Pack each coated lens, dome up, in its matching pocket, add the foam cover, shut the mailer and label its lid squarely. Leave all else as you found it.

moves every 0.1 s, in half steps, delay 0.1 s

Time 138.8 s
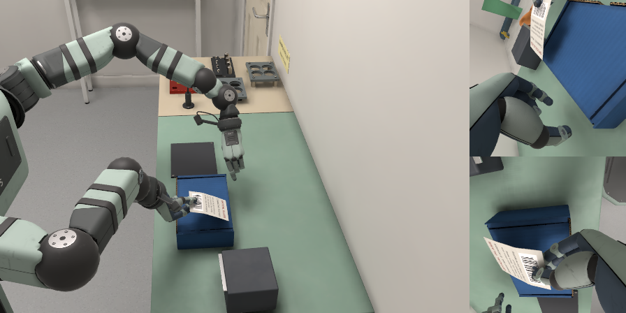C537 R478683457574525562470595496000t513534605i521542605m506543605r492535550e442629370 L504691492517599502489500599022t513485604i512437605m506464562r492466555e431614525

R482500555
R488498532499502502500
R494498511499502502500
Rt502508497i498496499m499496498r500500499
hold
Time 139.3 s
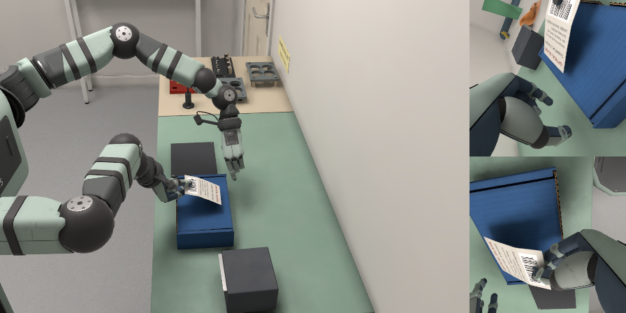C537 R475684468574528561467594496000t513534605i521542605m506543605r492535550e442628380 L504691492517599502489500599022t513485604i512437605m506464562r492466555e431614525

hold
hold
hold
R495498496
hold
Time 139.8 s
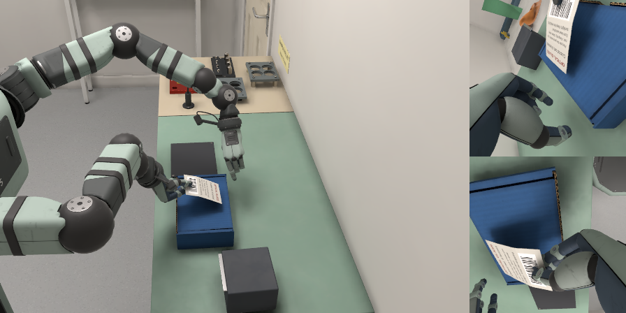C537 R475684468574528561467594496000t513534605i520543606m505543605r492535549e442628379 L504691492517599502489500599022t513485604i512437605m506464562r492466555e431614525

hold
R499498497
hold
hold
R501506498500502500500
R503514499500506500500 L495498496
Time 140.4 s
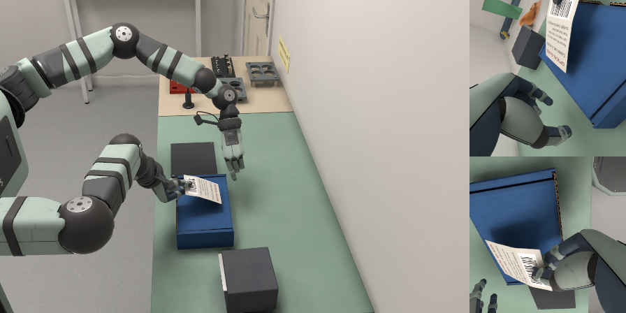C537 R475684468574528561467594496000t513534605i520543606m505543605r492535549e442628379 L504691492517599502489500599022t513485604i512437605m506464562r492466555e431614525

R504518501498506499500 L490498486
R502520501498506499500 L484498473
R498520499499504502500 L477498458
R494516498 L473500447
R494512498 L470500442
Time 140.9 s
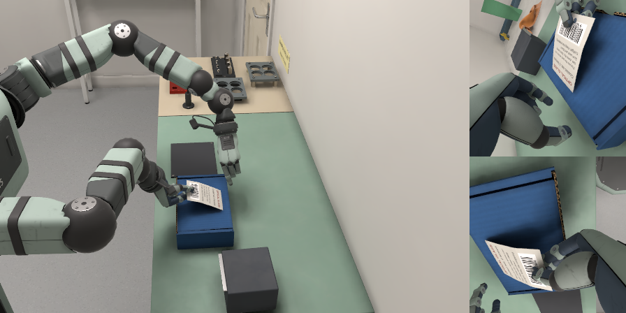C537 R476689468577529557466594497000t513534605i520543606m505543605r492535549e442631382 L500691484517599502489500599022t513485604i512437605m506464562r492466555e430611525

R492510497 L469500444
R494506498499500502500 L472502449
L475506452
L482516468
L489522483
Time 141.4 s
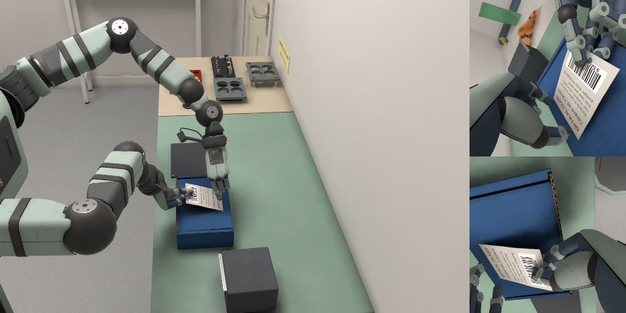C537 R475691468576530557465594497000t513534605i520543606m505543605r492535549e442632382 L494693472517599502489499599022t513485604i512437605m506464562r492466555e431610523

L494524493
L496520499
hold
L497506501
hold
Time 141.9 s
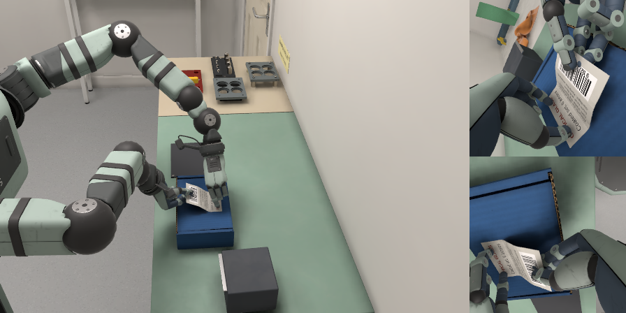C537 R475691468576530557465594497000t513534605i520543606m505543605r492535549e442632382 L494697471517599502489500599022t513485604i512436605m506464562r492466555e432612523

hold
Rt500504499i499497499m500499499 Lt499500500
Rt500499500i500501500m500499500 L498504499
Rm500501500 Li501500500
R499496497i500501500
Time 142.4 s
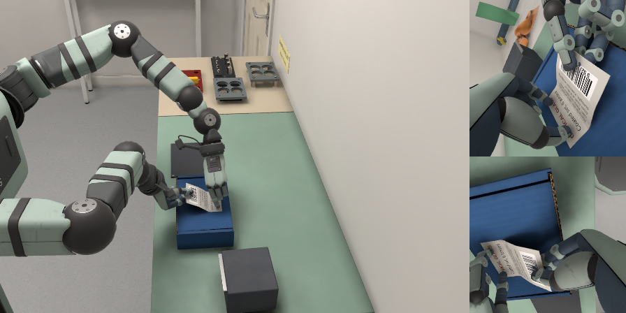C537 R475691468576530557465594497000t513532605i520544606m505543606r492535549e442632382 L494697471517599502489500599022t513485604i512436605m506464562r492466555e432612523

R499494497t500499500i500501500m500502500
Ri500501500 L497504501500502500500
R497496497t500495500i500505500m500505500
R497496497t500493500i500510500m500508500r500499503 L496504500500500500500
R489496496t500495500i500510499r500499504 Li500500501
